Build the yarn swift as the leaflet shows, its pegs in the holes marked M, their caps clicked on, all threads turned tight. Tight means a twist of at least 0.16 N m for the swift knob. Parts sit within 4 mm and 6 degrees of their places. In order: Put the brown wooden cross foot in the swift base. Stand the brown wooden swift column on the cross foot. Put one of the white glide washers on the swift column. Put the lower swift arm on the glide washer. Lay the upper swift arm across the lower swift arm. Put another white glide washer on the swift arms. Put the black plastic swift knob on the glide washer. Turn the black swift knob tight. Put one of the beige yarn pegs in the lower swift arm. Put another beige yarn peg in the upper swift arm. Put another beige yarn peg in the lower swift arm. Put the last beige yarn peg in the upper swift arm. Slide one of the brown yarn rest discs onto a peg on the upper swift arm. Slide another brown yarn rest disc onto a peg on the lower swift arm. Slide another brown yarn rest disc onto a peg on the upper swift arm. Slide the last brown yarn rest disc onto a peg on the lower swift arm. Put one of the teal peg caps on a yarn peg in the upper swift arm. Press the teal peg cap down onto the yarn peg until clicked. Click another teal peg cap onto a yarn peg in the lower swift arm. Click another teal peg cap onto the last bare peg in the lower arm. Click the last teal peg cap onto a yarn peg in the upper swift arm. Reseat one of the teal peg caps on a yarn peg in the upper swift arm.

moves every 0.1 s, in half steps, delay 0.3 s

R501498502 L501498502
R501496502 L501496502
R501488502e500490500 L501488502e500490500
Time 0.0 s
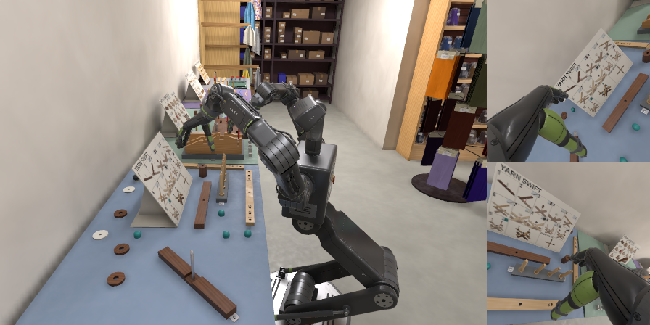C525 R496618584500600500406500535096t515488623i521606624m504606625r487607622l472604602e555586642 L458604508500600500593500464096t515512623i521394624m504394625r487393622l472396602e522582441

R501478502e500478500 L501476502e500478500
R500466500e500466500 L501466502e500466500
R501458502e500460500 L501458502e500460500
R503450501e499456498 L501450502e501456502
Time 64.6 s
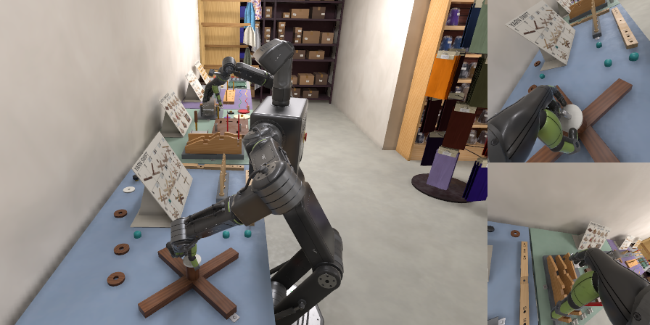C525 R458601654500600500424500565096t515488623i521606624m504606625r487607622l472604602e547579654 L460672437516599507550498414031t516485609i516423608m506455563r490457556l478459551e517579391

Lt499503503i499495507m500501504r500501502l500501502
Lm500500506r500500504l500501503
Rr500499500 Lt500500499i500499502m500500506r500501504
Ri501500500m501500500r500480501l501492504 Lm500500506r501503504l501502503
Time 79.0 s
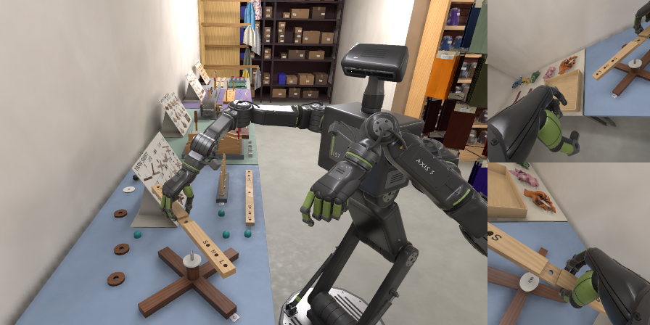C525 R450642447505600495422501437029t514522624i522567625m505567625r490544556l478542551e496586536 L543600391500600500587500550038t515489614i515417615m506457574r490460566l479461559e622593375

R501536489498494501500
R501520502
hold
hold
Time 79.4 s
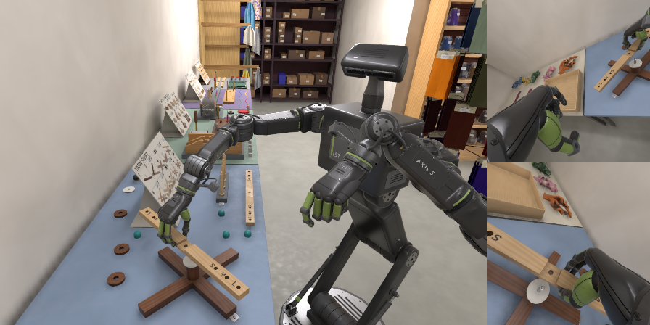C525 R450654439505600495430500428030t514522624i522567625m505567625r490544556l478542551e497594528 L543600391500600500587500550038t515489614i515417615m506457574r490460566l479461559e622593375

hold
R503496501t503540484
hold
R506496511
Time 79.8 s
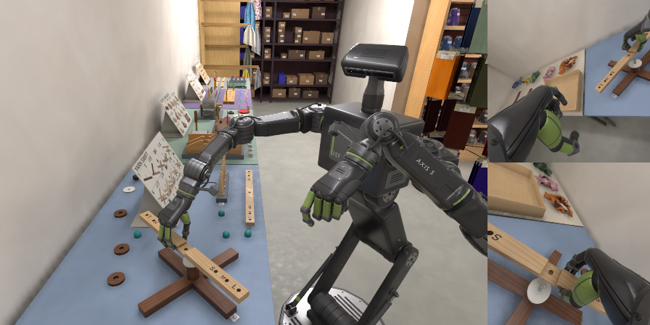C525 R450655439505600495430500428030t514522624i522567625m505567625r490544556l478542551e497594528 L543600391500600500587500550038t515489614i515417615m506457574r490460566l479461559e622593375

R513498525497500499500
R517502530497500497500
R515506526
R510506518
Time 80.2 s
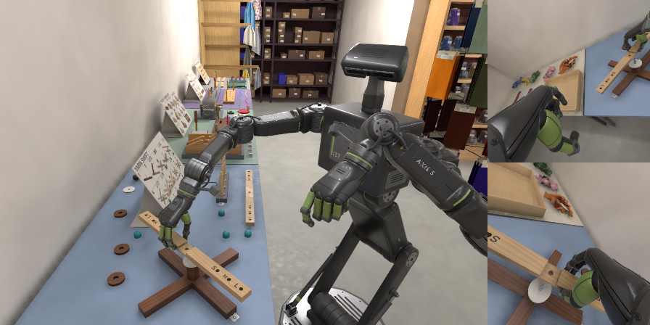C525 R451656441505600495430499428029t513522624i522567625m505567625r490544556l478542551e497594531 L543600390500600500587500550038t515489614i515417615m506457574r490460566l479461559e622593375

hold
R503498503
hold
hold
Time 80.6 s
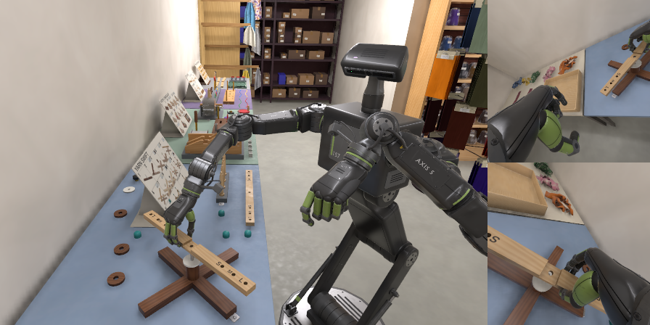C525 R453657445506600494430500428029t513522624i522567625m505567625r490544556l478542551e496594535 L543600391500600500587500550038t515489614i515417615m506457574r490460566l479461559e622593375

R501496504
hold
R500496506
hold
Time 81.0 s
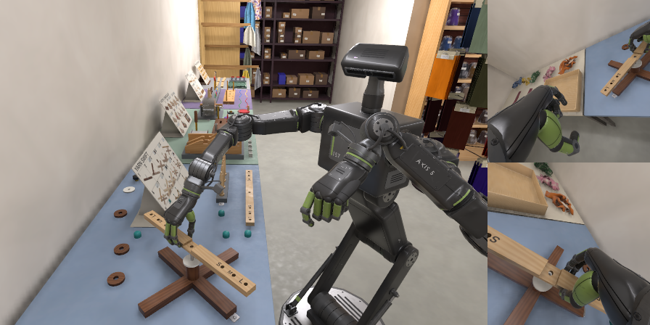C525 R453657445506600494430500428029t513522624i522567625m505567625r490544556l478542551e496594535 L543600391500600500587500550038t515489614i515417615m506457574r490460566l479461559e622593375

hold
hold
R503496501499502498500
R502500499499506498500
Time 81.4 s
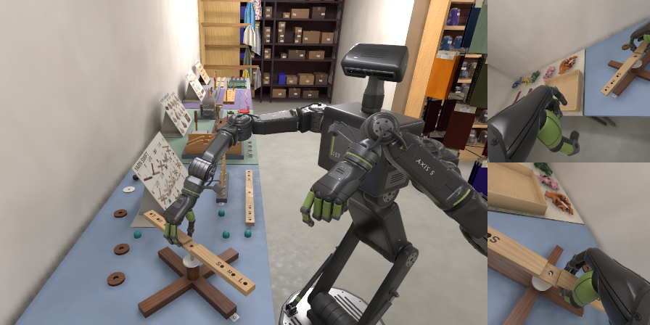C525 R453657445506600494430500428029t513522624i522567625m505567625r490544556l478542551e496594536 L543600391500600500587500550038t515489614i515417615m506457574r490460566l479461559e622593375

R502502499
R503506501
R501506504
R501506504
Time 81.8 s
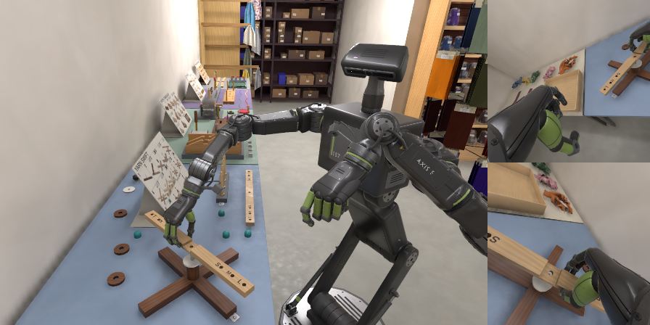C525 R453658444507600494428500430029t513522624i522567625m505567625r490544556l478542551e496595535 L543600391500600500587500550038t515489614i515417615m506457574r490460566l479461559e622593375

R501506504t506540484i498478491
R501506504
R501506504
R501506502
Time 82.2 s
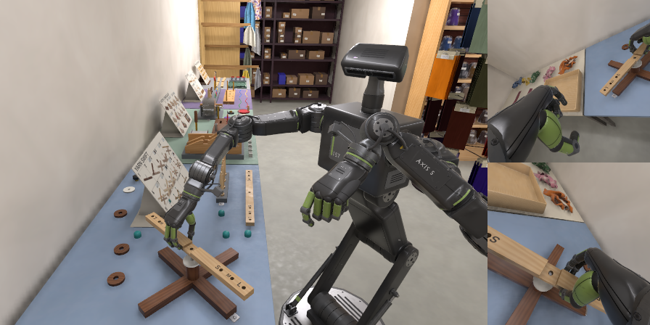C525 R453660444507600494428500430029t513522624i522567625m505567625r490544556l478542551e496596534 L543600391500600500587500550038t515489614i515417615m506457574r490460566l479461559e622593375

R501506502
R501506504
R503504503
R503502503
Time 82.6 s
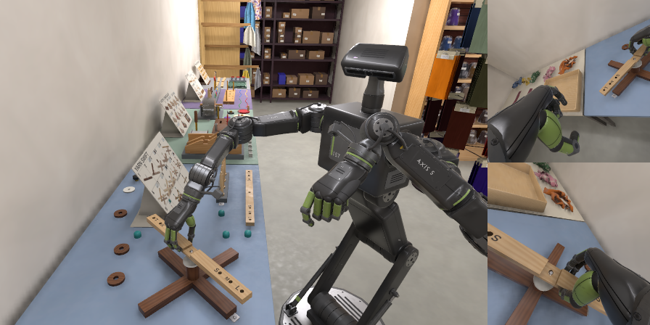C525 R453662444506600494428500430029t513522624i522567625m505567625r490544556l478542551e496597534 L543600391500600500587500550038t515489614i515417615m506457574r490460566l479461559e622593375

R503500503500502500500
hold
R503498501500500500500
R503498501501498502500
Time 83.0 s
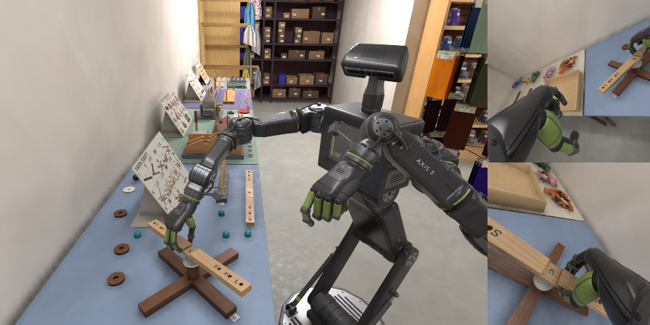C525 R453663445507600493428500431029t514522624i522567625m505567625r490544556l478542551e496597534 L543600391500600500587500550038t515489614i515417615m506457574r490460566l479461559e622593375

R504498501504498505500
R504496501506498506500
R504496499509498508500
R504496501507498508500
